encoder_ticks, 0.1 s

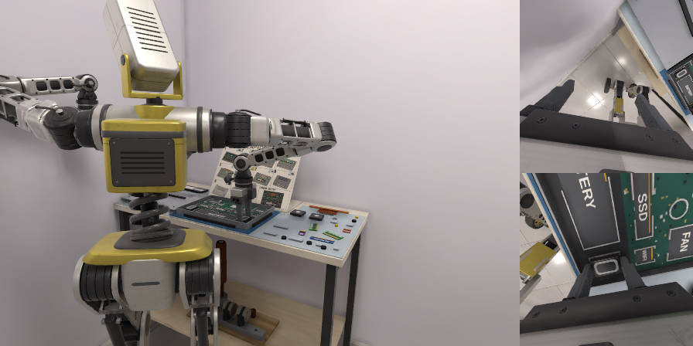R joints 82 74 -115 139 62 -73 16, 256 -266 33, 0 -4 -100, 80 -59 2, 49. L joints 130 65 -111 114 -69 98 -133, 371 290 294, 0 0 -100, 0 -100 0, 110. Torso joints 367. Base. Camera -816 -156 427, 97 -15 -20, -15 -99 3
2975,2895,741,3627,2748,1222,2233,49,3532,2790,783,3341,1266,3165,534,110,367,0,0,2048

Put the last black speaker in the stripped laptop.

2971,2914,742,3621,2756,1250,2207,41,3532,2790,783,3340,1266,3165,533,110,367,0,0,2048
